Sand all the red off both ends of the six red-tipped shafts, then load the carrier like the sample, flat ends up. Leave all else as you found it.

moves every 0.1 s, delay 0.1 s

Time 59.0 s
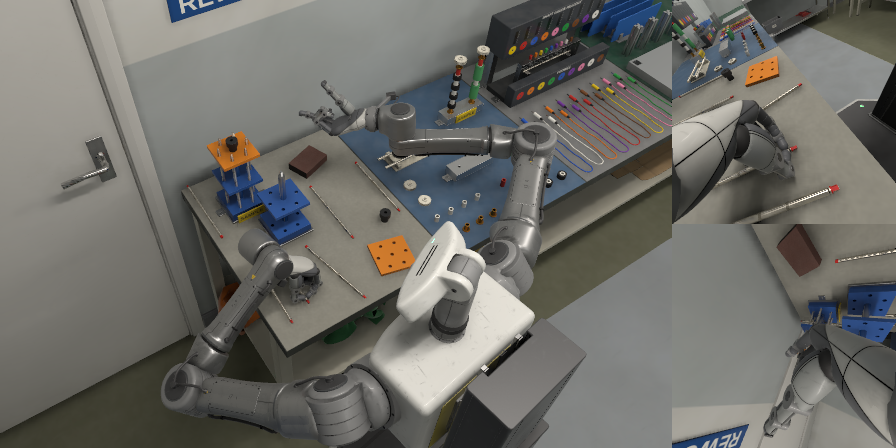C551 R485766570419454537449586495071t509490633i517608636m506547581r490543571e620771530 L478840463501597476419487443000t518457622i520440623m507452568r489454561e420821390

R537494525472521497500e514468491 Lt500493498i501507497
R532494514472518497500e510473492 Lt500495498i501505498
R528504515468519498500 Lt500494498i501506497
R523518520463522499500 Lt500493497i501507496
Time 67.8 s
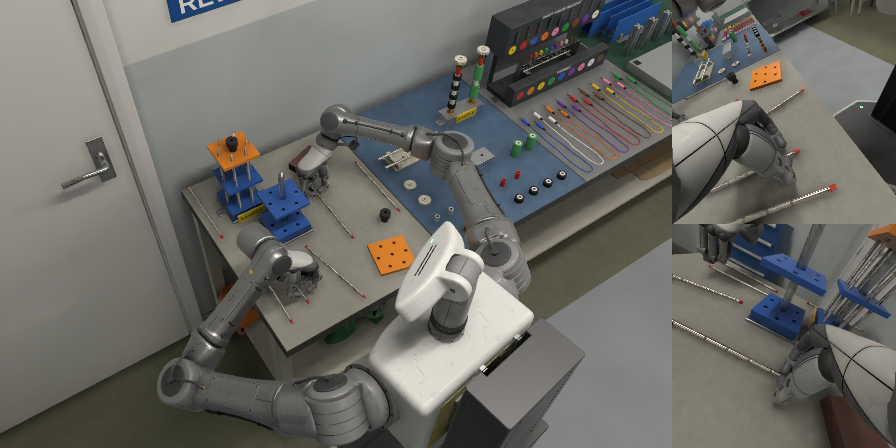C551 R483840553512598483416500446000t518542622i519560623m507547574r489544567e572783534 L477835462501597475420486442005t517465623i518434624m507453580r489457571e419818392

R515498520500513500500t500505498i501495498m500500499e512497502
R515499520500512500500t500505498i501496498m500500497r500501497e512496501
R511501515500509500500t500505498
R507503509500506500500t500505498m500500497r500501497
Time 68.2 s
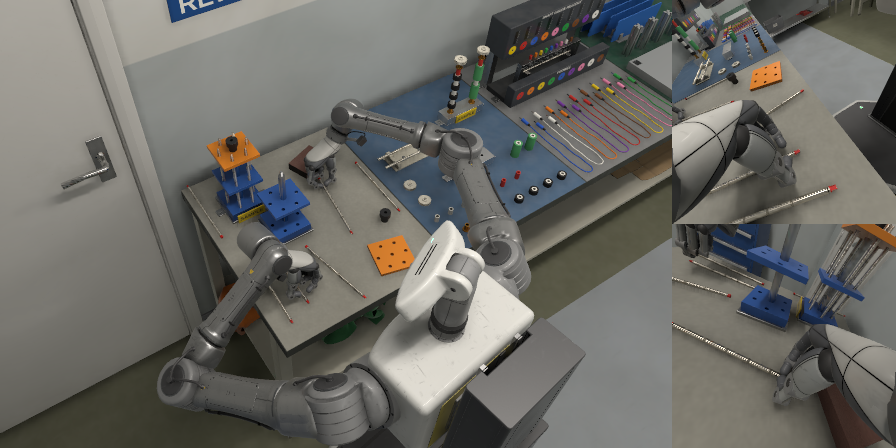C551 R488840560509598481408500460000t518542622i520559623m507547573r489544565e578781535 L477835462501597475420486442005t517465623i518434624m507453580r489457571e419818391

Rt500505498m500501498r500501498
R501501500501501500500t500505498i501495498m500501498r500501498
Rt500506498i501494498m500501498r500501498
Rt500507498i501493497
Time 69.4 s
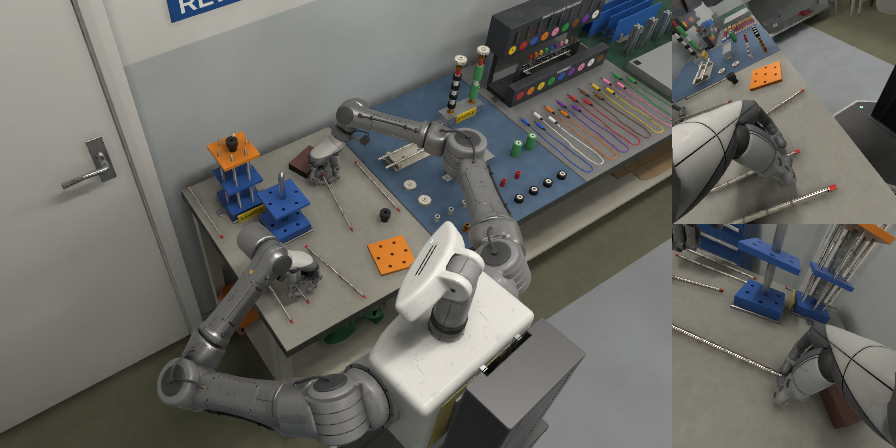C551 R490841563508598481406501465000t518540622i520561623m507549570r489547562e580781535 L477835462501597475420486442005t517465623i518434624m507453580r489457571e419818392

Rt499491501i499510501m500499506r500498505
Rt498491501i498509501m500499508r500499506
Ri498507502m500500506r500499505
Rt499497501i498503501m500500505r501499505
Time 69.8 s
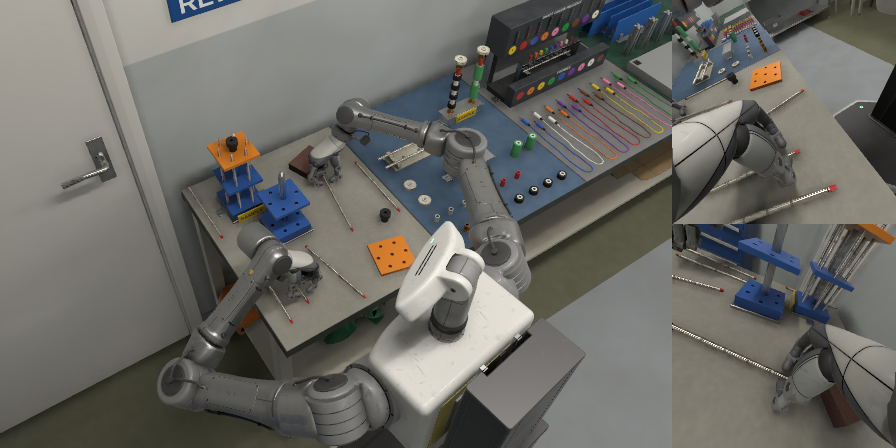C551 R490841563508598481406501465008t517533622i519569623m507547575r489545566e580781535 L477835462501597475420486442005t517465623i518434624m507453580r489457571e419818392

Rt500505499i500496499m500500502r501499502
Rt501510498i501491498m500500498r500500498
R500499499t501513497i502488496
R500489498t500510498m500500497r500500497
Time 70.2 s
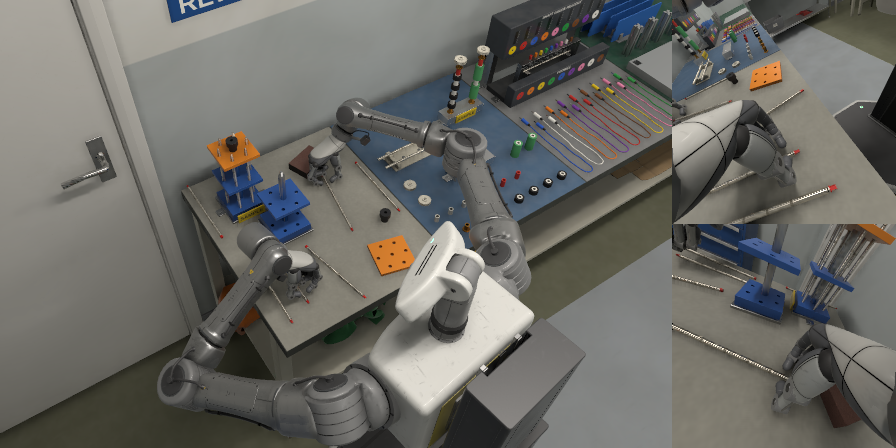C551 R490841563508598481406501465006t517535621i518567622m507547579r490544570e580781535 L477835462501597475420486442005t517465623i518434624m507453580r489457571e419818392

R500476498t499494502i499506503m500500502r500499503
R500466498t498491503
R500464499t498490502i498509503
R500476499t499496501i499503501m500500502
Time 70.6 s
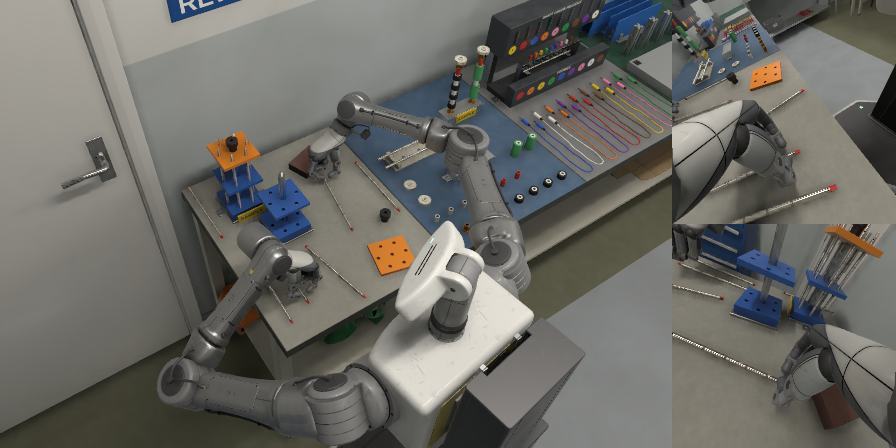C551 R490833563508598481406501465004t517536622i519566623m507547578r489543570e581778536 L477835462501597475420486442005t517465623i518434624m507453580r489457571e419818392

R500490499
Rt500501500i500499500
hold
hold
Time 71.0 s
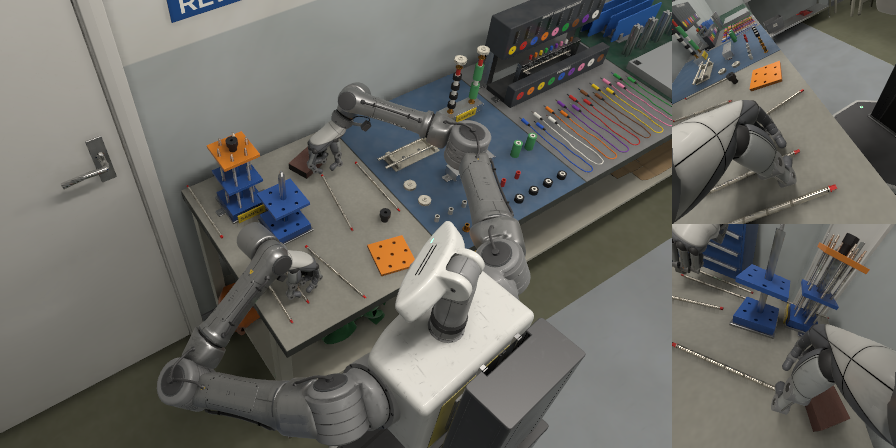C551 R490828563508598481406501465009t517533623i518569624m507547580r489543571e581775536 L477835462501597475420486442005t517465623i518434624m507453580r489457571e419818391

Rt499497503i500502503m499500504r500500501
Rt497486510i498518511m498505524r500498514
Rt494470512i503533512m497530547r499511541
Rt493464507i505537506m499554548r497549558
Rt495471501i506521501m501554531r499568545
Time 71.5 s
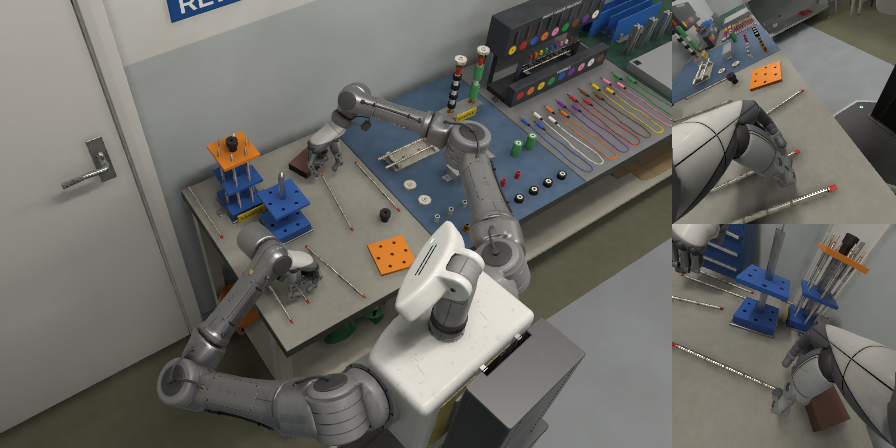C551 R490828563508598481406501465048t512513634i519595636m505560616r488544599e581775536 L477835462501597475420486442005t517465623i518434624m507453580r489457571e419818391

Ri505511499m501535510r501551521
Ri503504499m501519501r502524501
Rt500498499r501511498
R500499499500501500500t500502501i500501500m501498500r500504498 L501499500
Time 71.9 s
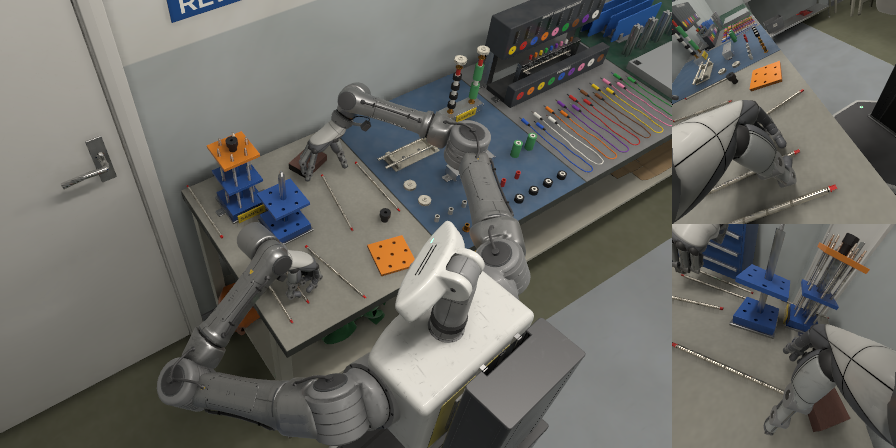C551 R490828563508598481406501465102t509491633i525610636m506609636r489605633e581775536 L477835462501597475420486442005t517465623i518434624m507453580r489457571e419818391

R498498501501505501500t501506501i500498500m501495500r500498499 L507497506501498498500
R495498504502510501500m500495500r500496500 L515494514502496497500
R493498507503515501500t500502500i500497500m500498500r500497500e506495501 L523491522503495496500
R491498509504517501500i500497500e505492501 L527489527503494496500
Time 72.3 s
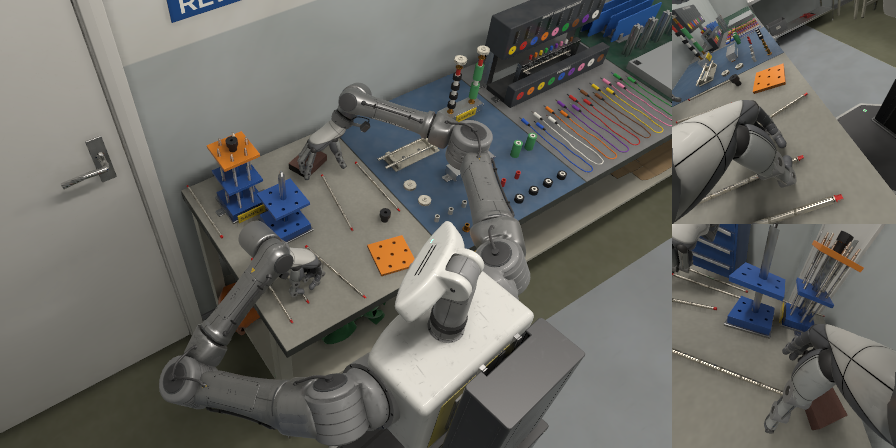C551 R488827565505598482403500474094t510496634i524607636m507606635r489606631e583774536 L481833466504597477422489439005t517465623i518434624m507453580r489457571e421819397

R491498510504518500500e505495501 L529488528504493496500
R491498509504519500500e503495501 L528488528505493496500
R490499508505519500500t500502499 L525490524504494496500
R489498508505519500500t500502500m500499500 L519492518503496496500
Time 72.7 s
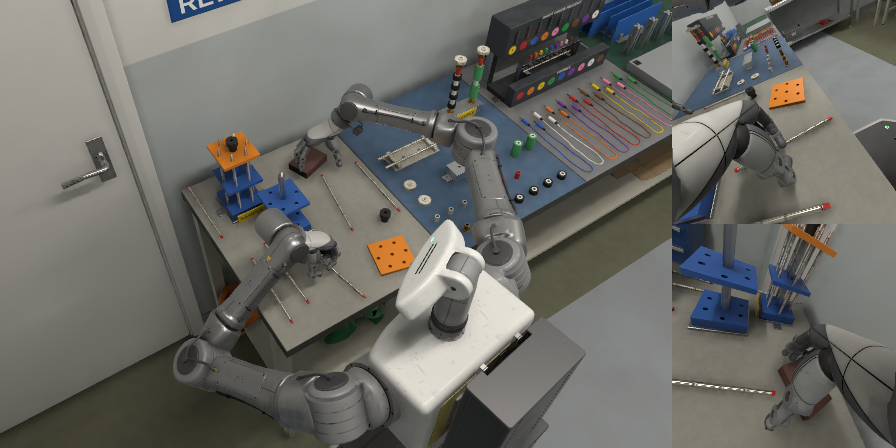C551 R485827569502599485400501497093t509495634i524605636m507605635r489605631e585772536 L492829477511598481426495433005t517465623i518434624m507453580r489457571e426819405

R489498509505519500500t500508501i500496500m500497500 L511495510503497498500
R490498509505518500500t500501500i500500499m499500500
R490498508505518499500t500505501i500499500m500499500
R489498508504519499500t500498499i501503500m500502500
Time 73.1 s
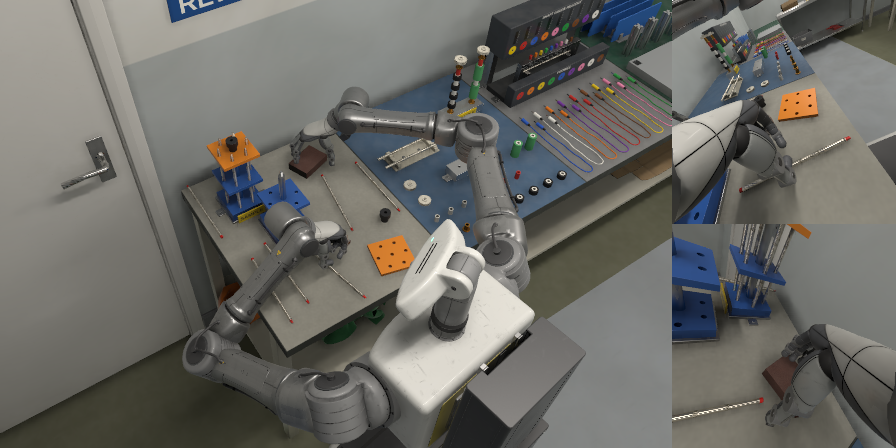C551 R480827574499600492403501526087t510500634i524603636m506603635r489605631e585769536 L497827483514598485429499429005t517465623i518434624m507453580r489457571e429819409

R489498509504519499500e487494499
R490498509504518499500i500501500m500501500e486496499
R490497507504516498500t500498500
R492498505503513498500
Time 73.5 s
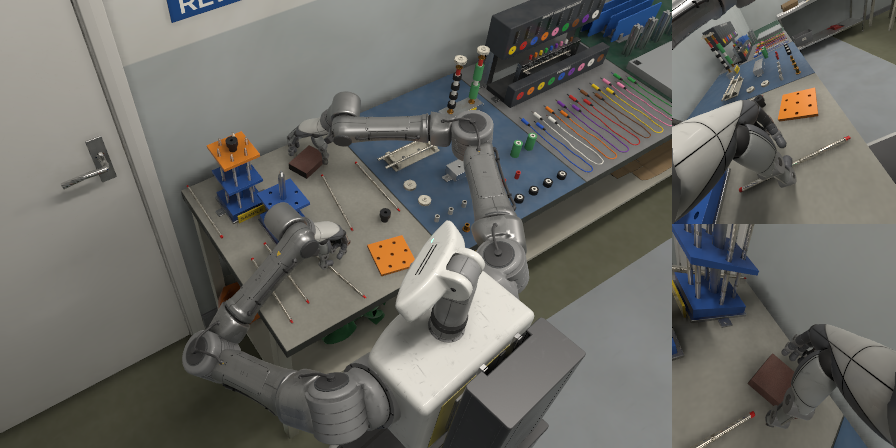C551 R476826577499600497412501548090t510498634i525605636m506605635r489605631e582767535 L497828483514598485429500429005t517465623i518434624m507453580r489457571e429820409

R495498503502508499500
hold
R500499499
R501500498501500500500
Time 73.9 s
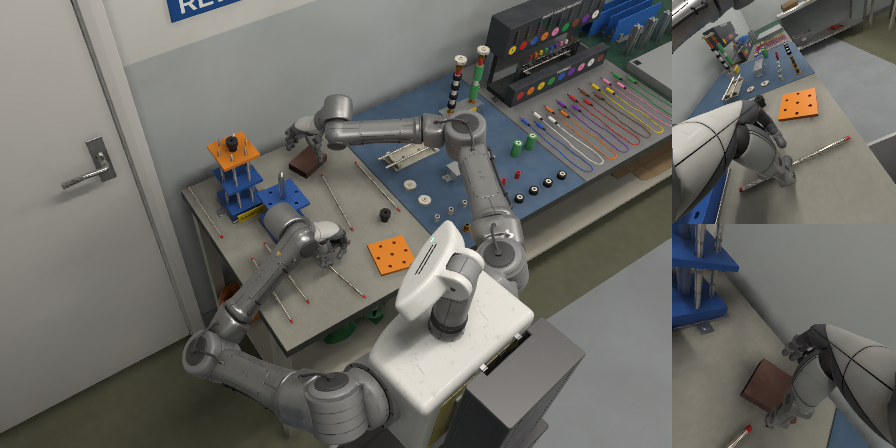C551 R474826580500600499419501559091t510497634i525605636m506605635r489605631e578767535 L497827483514598485429500429005t517465623i518434624m507453580r489457571e429820409

hold
hold
R500509499500501500500
R499519500500502500500
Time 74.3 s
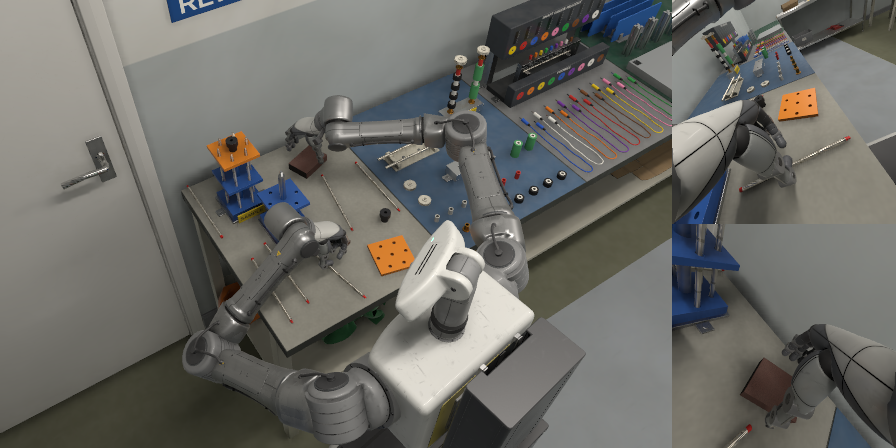C551 R474826579500600500419500559091t510497634i525605636m506605635r489605631e579767535 L497827483514598485429500429005t517465623i518434624m507453580r489457571e429820409

R499525500
R500522500
R501513499
hold
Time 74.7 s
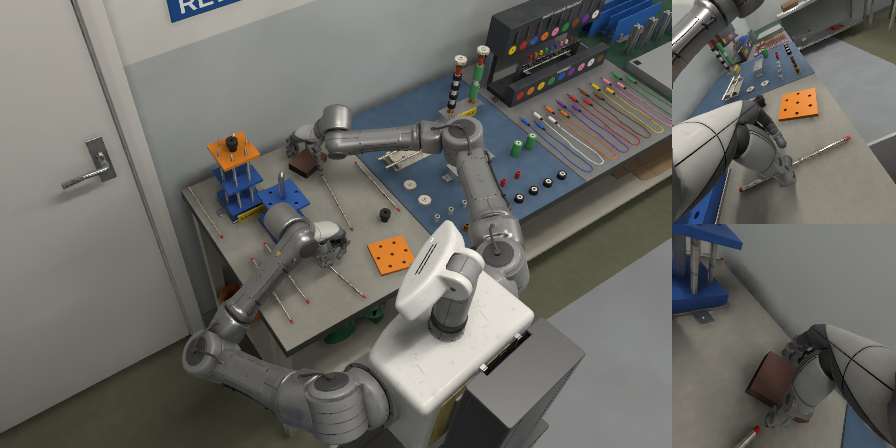C551 R474835580500600500420501560091t510497634i525605636m506605635r489605631e578772535 L497828483514598485429500429005t517465623i518434624m507453580r489457571e429820409

R500499498
hold
Rt500501500m500499500r500499500
Rt501504500i500496500m500495500r500495500
Rt501508500i500493500m500492500r500492500
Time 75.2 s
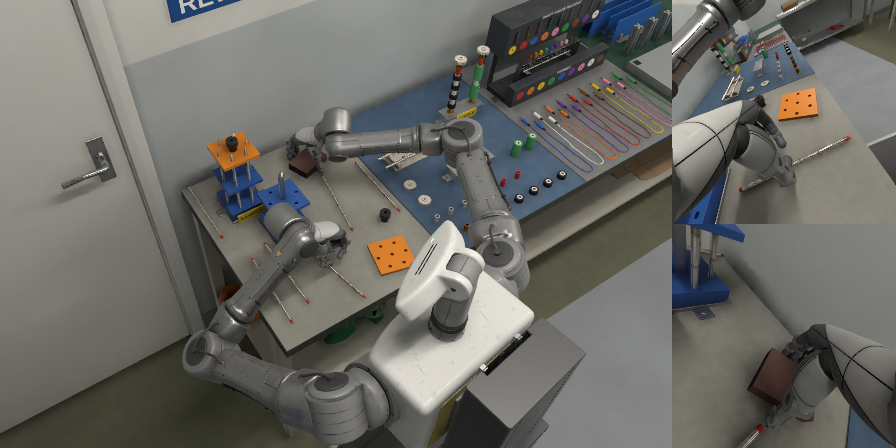C551 R474837580500600500420500560091t510497634i525605636m506605635r489605631e578773535 L497827483514598485429500429005t517465623i518434624m507453580r489457571e429820409

Rt502510500i500490500m500489500r500489500
Rt502511500i500490500m500489500r500489500
Rt502511500i500490500m500489500r500489500
Rt502510500i500490500m500489500r500489500
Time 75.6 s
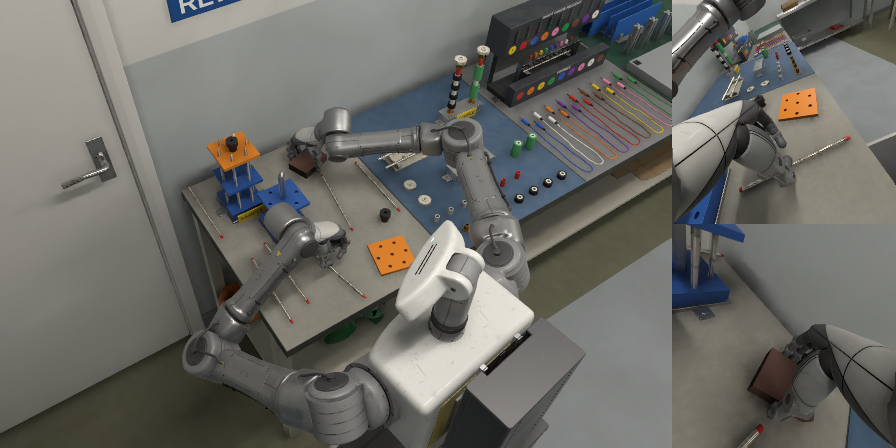C551 R474837580500600500420500560067t512509634i525593636m506592636r489592631e578773535 L497827483514598485429500429005t517465623i518434624m507453580r489457571e429820409

Rt502509500i500491500m500495500r500495500
Rt501504500i500496500m500495500r500495500
Rt500499500i500499500m500499500
Rt501515499i500491499m500494499r500494500
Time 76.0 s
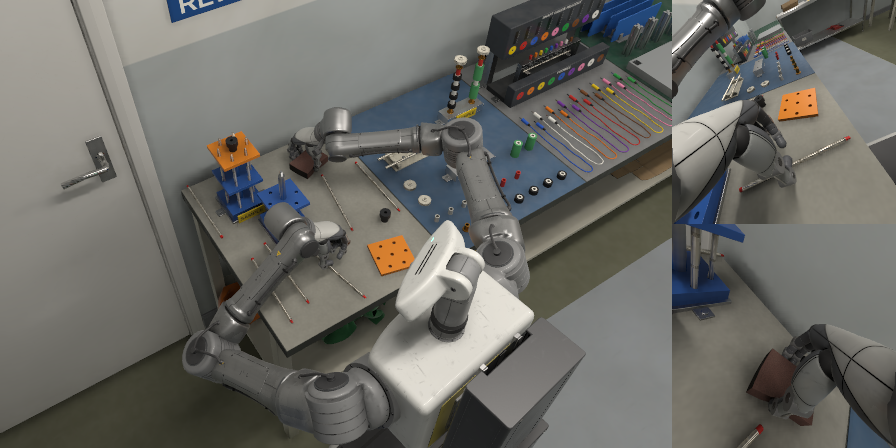C551 R474837580500600500420500560057t512512634i525586636m506586636r489586632e578773535 L497827483514598485429500429005t517465623i518434624m507453580r489457571e429820409

Rt503533494i499482497m500490498
Rt504546488i498475494m500486496r500495500
Rt504538488i498478494m500485496r500493500
Rt501522493i499484497m500488498r500490500
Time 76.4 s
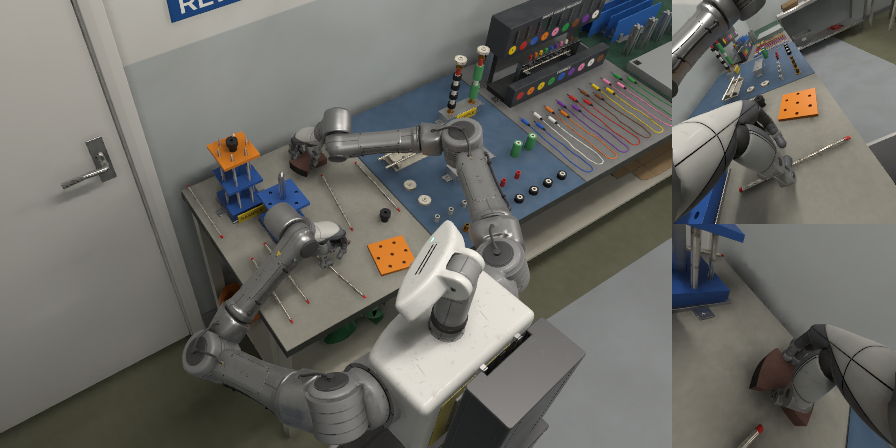C551 R474837580500600500420500560026t516533632i524574634m506577634r489582632e578773535 L497827483514598485429500429005t517465623i518434624m507453580r489457571e429820409

Rt499508498i500491499m500492500r500489499
Rt498499502i501497501m500496501r500490499
Rt498497502m500497501r500491499
Rt499501500i500497500m500497500r500492499
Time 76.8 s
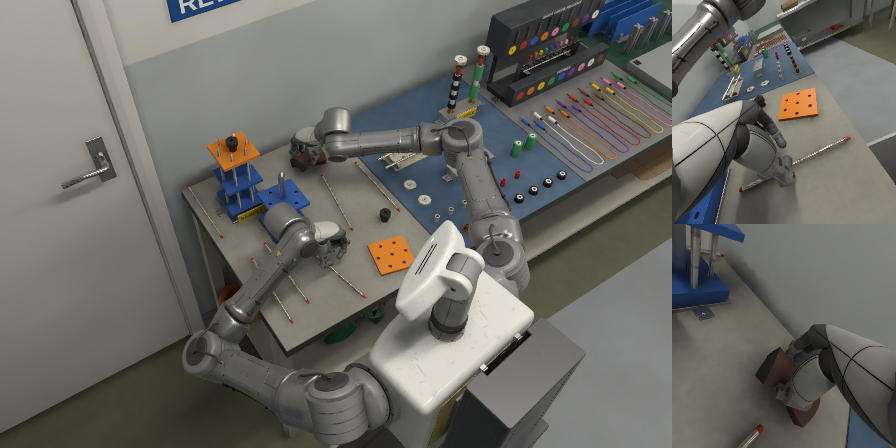C551 R474837580500600500420500560020t516533632i524569634m507571634r489573632e578773535 L497827483514598485429500429005t517465623i518434624m507453580r489457571e429820409

Rt500505499r500493499
Rt500506499i500496499
Rt500504500i500498500m500498500
Rt500503500i500499500m500499500r500498499 Lt500501499i500499500
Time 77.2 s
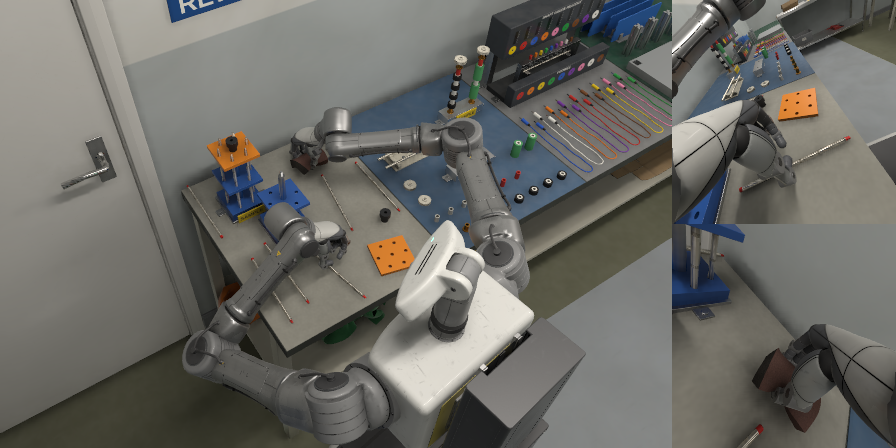C551 R474837580500600500420500560025t515528634i525569635m507569635r489569632e578773535 L497827483514598485429500429005t517465623i518434624m507453580r489457571e429820409

R500492499t500503500 L500509498t500502499i500498500
R500484499i500499500 L500520498t500502500
R500478498t501505499r500499500 L500518498
R500478498 L500508499
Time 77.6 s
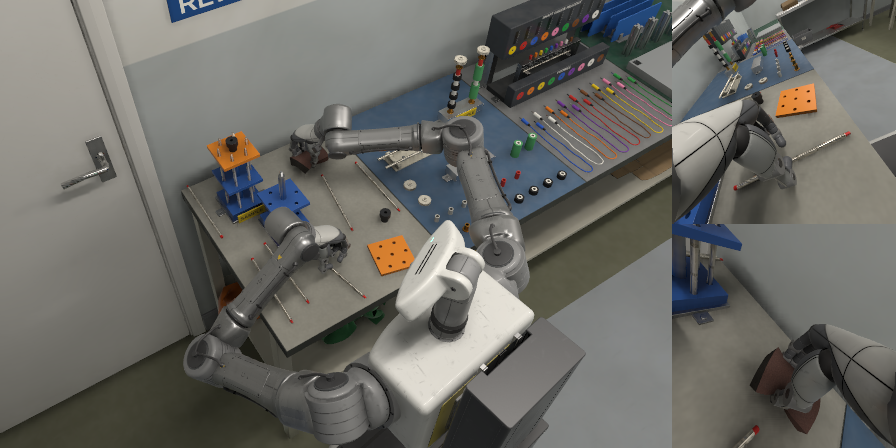C551 R474833580500600500420500560031t514523635i525572635m507570635r489570632e578772535 L497833483514598485429499429008t517467622i518432624m507453580r489457571e429822408

R500484499
hold
hold
hold
Rt501507500 L501506499
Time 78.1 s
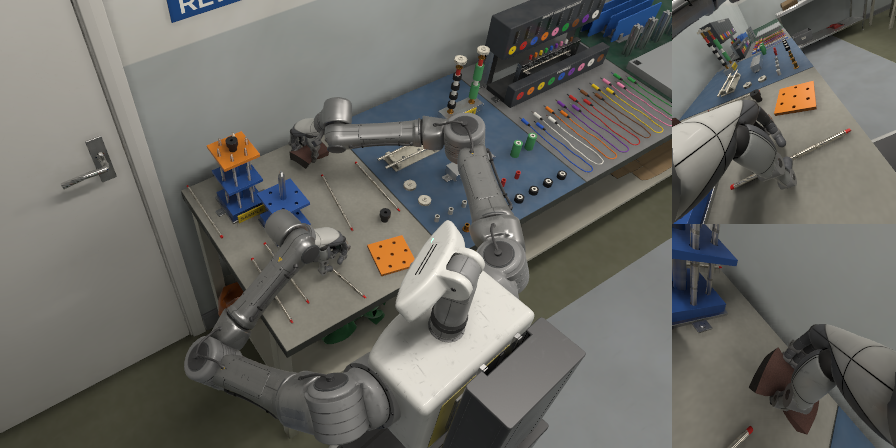C551 R474828580500600500420500560033t514521635i525572636m507570635r489571632e578769535 L497834483514598485429500429008t517467622i518432624m507453580r489457571e430823407

L501513500
L501517500
Rt501508499i500498500 L501515500
L501512499
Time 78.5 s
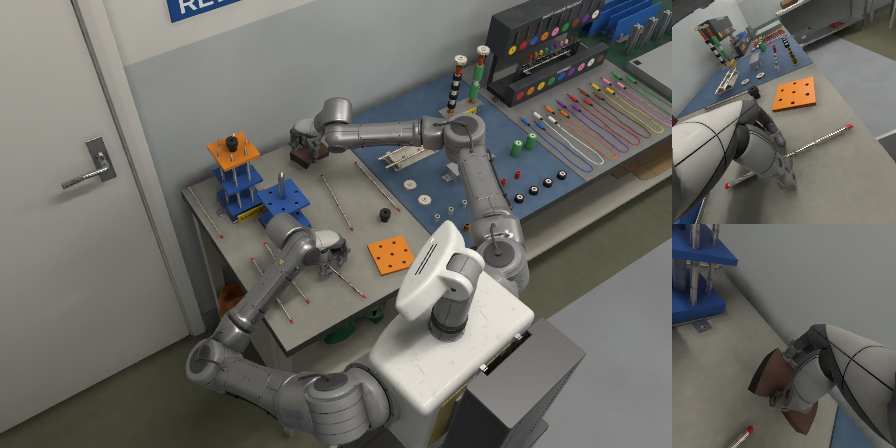C551 R474828580500600500420500560035t513520635i525572636m507570635r489571632e578769535 L497838483514598485429499429008t517467622i518432624m507453580r489457571e431825406

L500510499
L499507498
R500499499 Li499499501
Lt500501501
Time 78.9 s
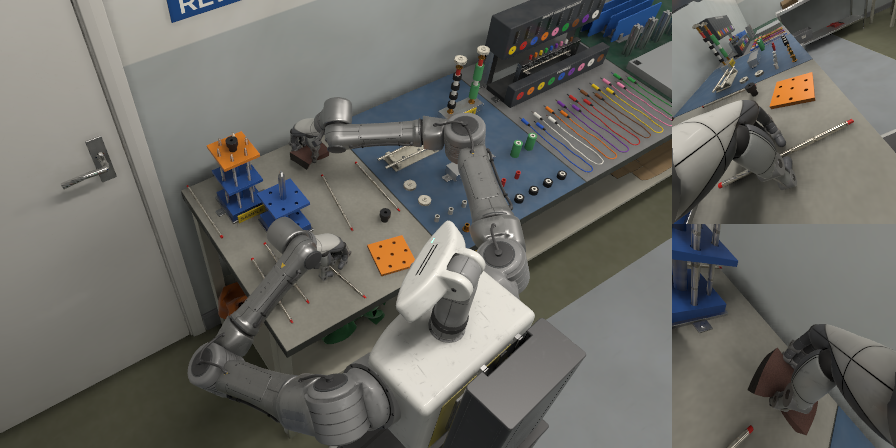C551 R474828580500600500420500560036t513519635i525573636m507570636r489571632e578769535 L497841483514598486429500429008t517467621i519432623m507453580r489457571e431827405

Lt500497500i500503500m500500499r500500499
Lt500492499i501508498m500500497r500500497
Lt501483495i503516493m500500496
Lt502475491i504522488r500500497
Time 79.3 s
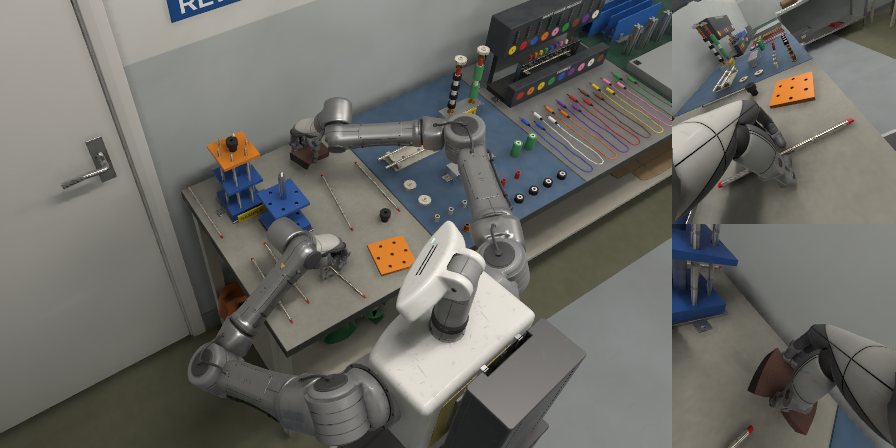C551 R474828580500600500420500560036t513519635i525573636m507571636r489571632e578769535 L497841483514598486429500429002t518463620i519437621m507453578r489457570e431827405

Lt502478491i504519489m500500497r500500497
Lt501480493i503517491m500500497r500500497
Lt502479492i503518490m500500497r500500497
Lt502478491i504519489m500500497r500499497
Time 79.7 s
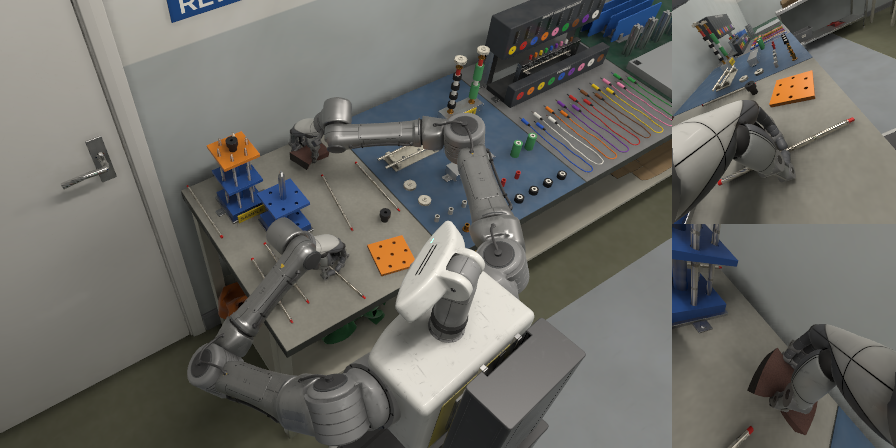C551 R474828580500600500420500560036t513519635i525573636m507571636r489571632e578769535 L497841483514598486429500429000t518458619i520441620m507453574r489457566e431827404

Lt502478490m500500497r500499497
Lt502478490m500500497r500499497
R500497498499500500500 L501503499t502478490i504519488m500500497
R501487492496499503500e502492500 L501499499t502478490m500499497r500499498
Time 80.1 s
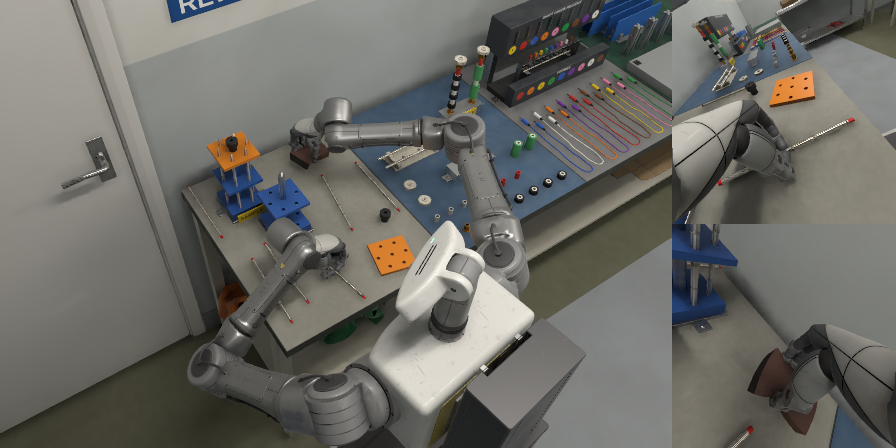C551 R474828580500600499420501560036t513519635i525573636m507571636r489571632e578769535 L497841483514598485429500429000t518458620i520442620m507453570r489456562e431827405

R501474486493497506500 L501494498t502478490
R502461480490496508500 L501484498500501500500t502478490r500499499
R502455477488495509500 L500473499t501483493i503516491m500499499r500499499
R502453474486494509500 L496460502502505501500t501488495i502511494m500499498r500499498
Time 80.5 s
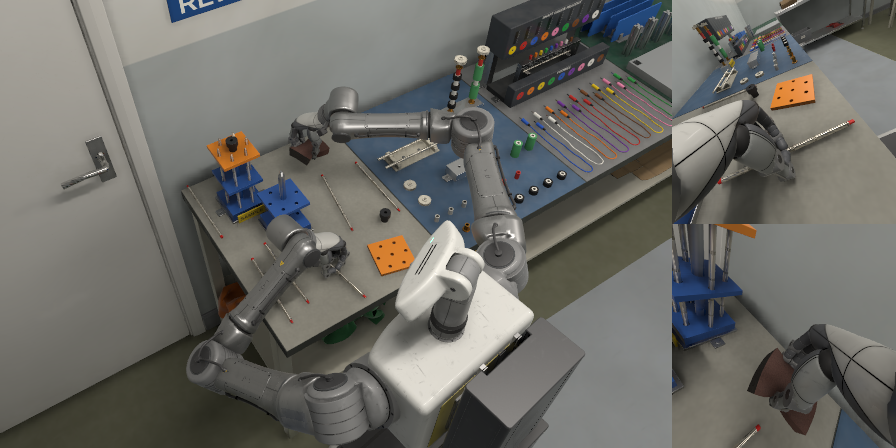C551 R474817574492599489418500557036t513519635i525573636m507571636r489571632e582765535 L497838483514598485429500430000t518458620i520441621m507452568r489455561e431826406

R502452475485494509500 L491451504503510503500t500490496i501510495r500499499e493467520
R501452475485494509500 L485445507505514504500t501487495i503512493m499500500e493461522
R501453474485494509500 L483446508506517504500t501484493i503515491m500500501
R501453474485494508500 L482446508507518504500t502481491i503518489
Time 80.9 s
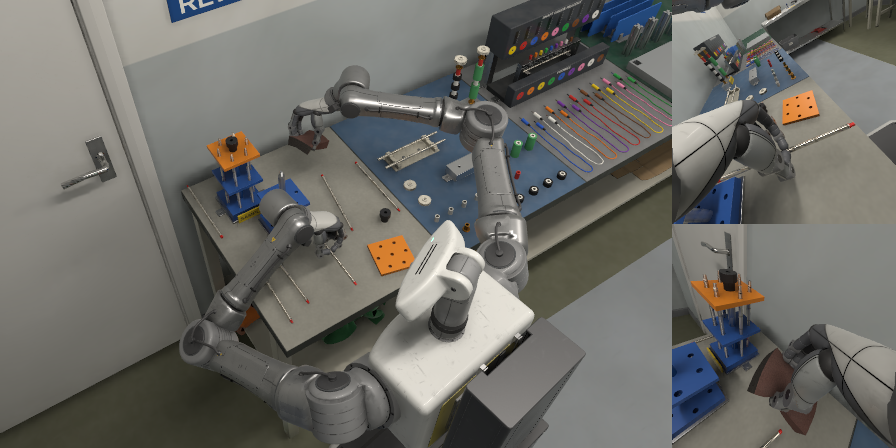C551 R474798563482593469413500550036t513519635i525573636m507571636r489571632e588759535 L493818486508599489419500441000t518458621i524441622m507451567r489453560e428813413

R501453474484494508500 L482447508507519504500t502479489i498518487
R501453474484495508500e499493499 L482447508507519504500t503478488i502521485
R501454475484495508500e498494499 L482449508507518503500t503478488
R501453474484494507500e495494499 L482456508508518502500t503478488
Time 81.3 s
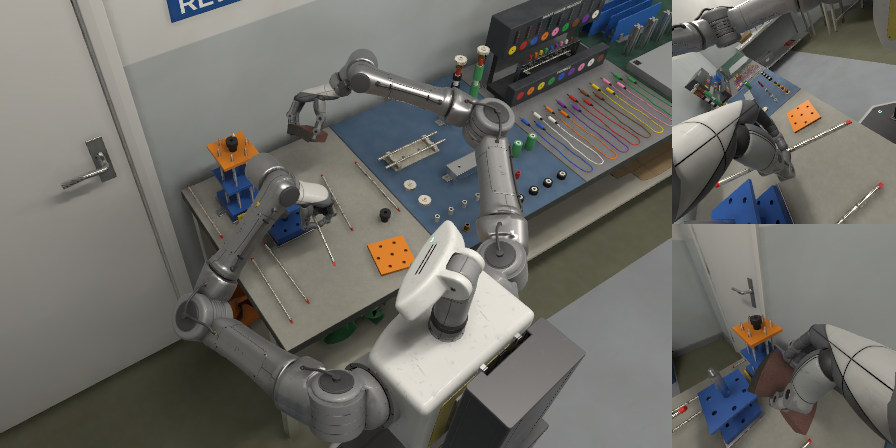C551 R474777551474580446410500543036t513519635i525573636m507571636r489571632e590755534 L484794490500600499405500467000t518458621i520441622m507451567r489453560e426792422

R501453474484494507500 L481464508508518502500t503478488e501468509
R500454474484494507500 L480475508508519502500t503478488e499470505
R500456475484494506500 L480481507508518501500t503478488e499476503
R500461477486495505500 L481486507508518500500t503478488e497477499
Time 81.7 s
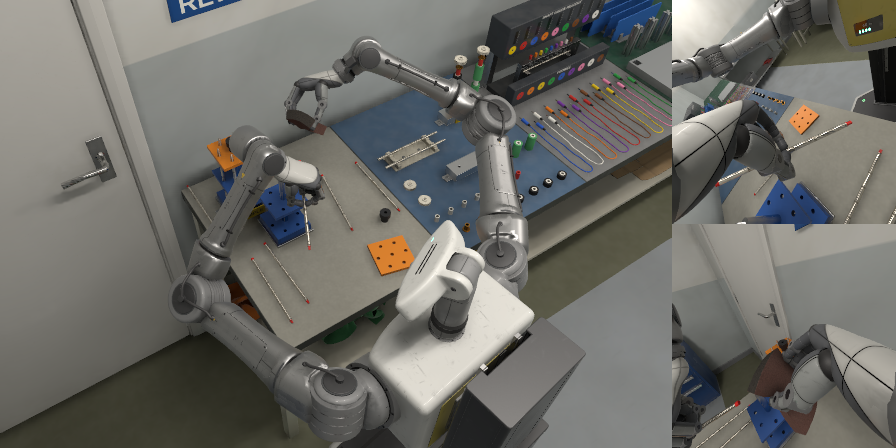C551 R475760542473566430407500536036t513519635i525573636m507571636r489571632e590753534 L477784494499600509400500490000t518458621i520441622m507451567r489453560e426782424

R500468481488496504500 L481487508508518500500t503478488e498477499
R500480488 L480488508508518500500t503478488e499475501
R500492495497499501500 L480488508508518499500t503478488e502478502
L482490507507516499500t503478488e503481503
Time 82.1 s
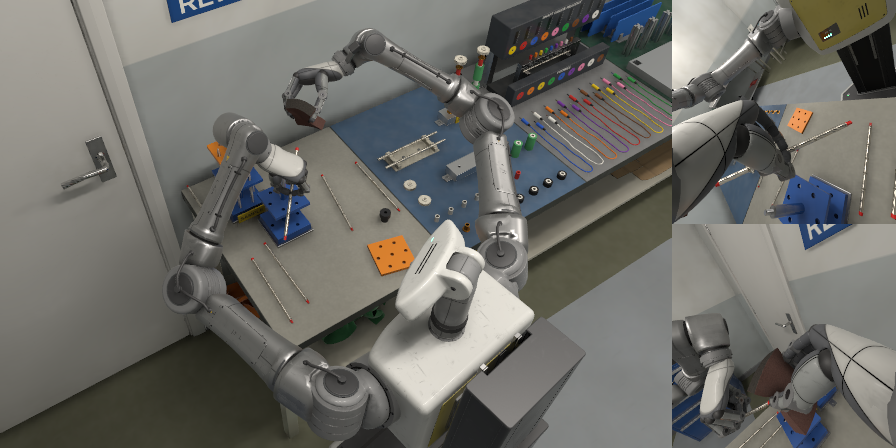C551 R475749536473555420405500532036t513519635i525573636m507571636r489571632e588752534 L469779498503598520401500516000t518458621i520441622m507451567r489453560e425773424

L485491505506513499500t503478488e503483503
R500498498 L492494502504508500500t503478488e502487502
L497497499502503500500t503478488
Lt503478488
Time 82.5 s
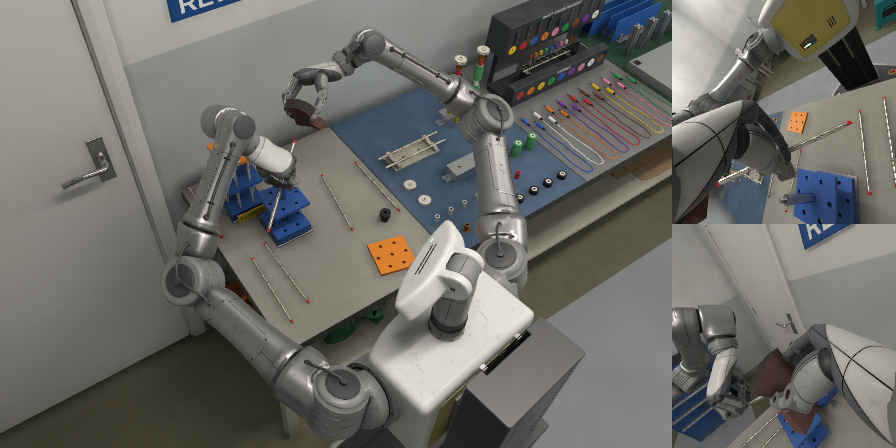C551 R475749536473554420405500532036t513519635i525573636m507571636r489571632e588753534 L464776501509596526405500532000t518458621i520441622m507451567r489453560e425766424

Lt503478488
Lt503478488
Lt502478488
Lt502478488
Lt502478488
Lt502478488
Lt502478488
Lt502478488
L500499498t502478488
R498504491 Lt502478488
R493514479499499500500 Lt502478488
